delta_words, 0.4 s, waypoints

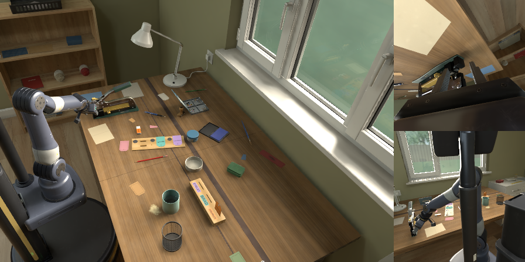R -554 1117 1384, 1 80 60, -100 1 1, 50. Base. Camera 1929, 4 66 75, 100 -5 0

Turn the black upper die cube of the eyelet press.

R down 1 away 1 tipaway 0 B500500500
